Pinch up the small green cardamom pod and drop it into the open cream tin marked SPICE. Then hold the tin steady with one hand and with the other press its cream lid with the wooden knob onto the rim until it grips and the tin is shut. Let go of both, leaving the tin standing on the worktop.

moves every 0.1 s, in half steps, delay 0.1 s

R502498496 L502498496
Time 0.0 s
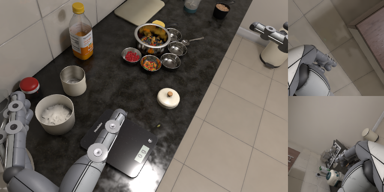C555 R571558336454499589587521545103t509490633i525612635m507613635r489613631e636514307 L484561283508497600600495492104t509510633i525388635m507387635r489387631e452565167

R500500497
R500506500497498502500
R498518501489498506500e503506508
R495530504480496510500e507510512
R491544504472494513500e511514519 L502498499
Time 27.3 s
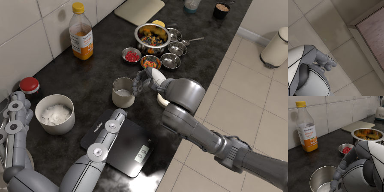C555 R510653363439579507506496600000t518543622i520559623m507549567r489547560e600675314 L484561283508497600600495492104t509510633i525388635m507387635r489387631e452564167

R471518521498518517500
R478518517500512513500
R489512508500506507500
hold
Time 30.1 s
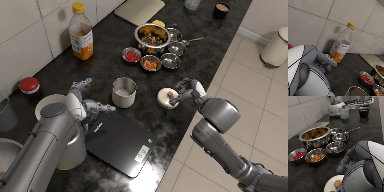C555 R549659365437571531544500590022t515524622i517578623m506547580r489543571e623684294 L485646348560553560571501429104t509510633i525388635m507387635r489387631e471576223

R528526494500504500500 L515544531495504506500
R515516494 L511526514498500504500
R506504495500502500500 L507508502
hold
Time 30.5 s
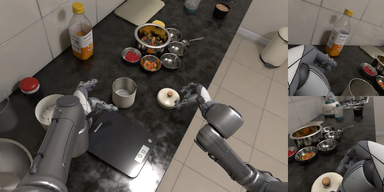C555 R554664365438571532546500589022t515524622i517578623m506547580r489543571e629685287 L487654354560557556568500426104t509510633i525388635m507387635r489387631e482580235

hold
hold
hold
hold
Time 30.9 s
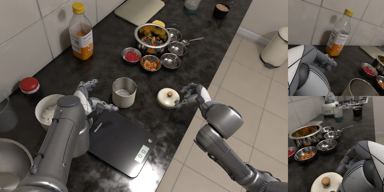C555 R554664365438572533547500588022t515524622i517578623m506547580r489543571e629685287 L487654354560557556568500427104t509510633i525388635m507387635r489387631e482580235

L502496493
hold
hold
hold
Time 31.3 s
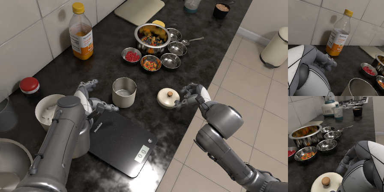C555 R554664365438572533547500588022t515524622i517578623m506547580r489543571e629685287 L487654354560557556568501427104t509510633i525388635m507387635r489387631e481580234

R495500506 L514508495500496500500
R488500514 L529520496500490500500
R483502520e489496523 L536530505499484498500
R481506521e489496523 L535538517497482500500
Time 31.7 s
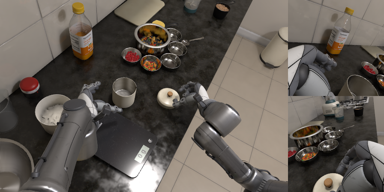C555 R552664367438572532547500588022t515524622i517578623m506547580r489543571e627685288 L491657354557557559572500430104t509510633i525388635m507387635r489387631e480582234

R484512522 L539542529498484501500e525562521
R486518518 L538542534501486502500e535566527
R488522511 L533536531500490500500e541554529
R494522505 L527530527
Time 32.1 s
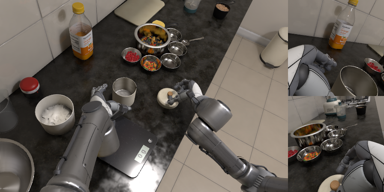C555 R548668372438572532547500588022t515524622i517578623m506547580r489543571e626685291 L498666361551558564579500438104t509510633i525388635m507387635r489387631e485593238

R499520498 L521522522
R500516497 L518516517
R500510497 L510506507
R500502497
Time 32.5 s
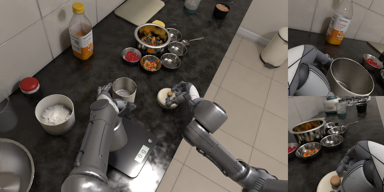C555 R548672372438572532547500588022t515524622i517578623m506547580r489543571e626685289 L502671366550558564579499439104t509510633i525388635m507387635r489387631e494598244

hold
hold
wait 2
L502498493
hold
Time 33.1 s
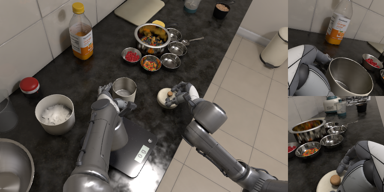C555 R548673372438572532547500588022t515524622i517578623m506547580r489543571e626685288 L502671366550558565579499439104t509510633i525388635m507387635r489387631e494599244

hold
L502496493
hold
Rt500503500i500498500 Lt500498500i500502500m500502500r500502500
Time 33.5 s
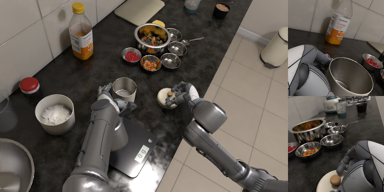C555 R548673372438572532547500588022t515524622i517578623m506547580r489543571e626685288 L502671366550558565579500439104t509510633i525388635m507387635r489387631e494599244

Rt501506500i501495500 Lt501495501i500505501m500505500r500505500
Lt501494500i500506500m500505500r500505500
Rt501505500i501495500 Lt501494500i500505500m500505500r500505500
Rt501505500i500495500 Lt501496500i500504500m500505500r500505500
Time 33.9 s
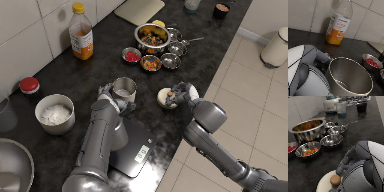C555 R548673372438572532547500588016t516528622i518574623m506547580r489543571e626685288 L502671366550558565579499439097t509505634i525393636m506392635r489391631e494599244

Rt501505500i500495500 Lt501495500i500505500m500505500r500505500
Rt501505500i500495500 Lt501494500i500505500m500505500r500505500
Rt501505500i501495500 Li500505500m500505500r500505500
Rt500501500i500499500 Lt501495500i500499500m500505500r500505500
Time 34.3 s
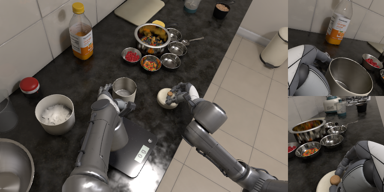C555 R548673372438572532547500588008t517534622i518570624m506547580r489543571e626685288 L502671366550558565580499439084t511499634i525398635m506397635r489397631e494599244

Rt501506498i501494497m500500499r500500499 Lt500499500m500505500r500505500
Rt501511496i502489495m501500496r500500497 Lm500505500r500505500
Rt501515494i502485493 Lt500498500i500501500m500501500
Rt501514495i502486494m500500497r500500497 Lt501489501i500506501m500502500
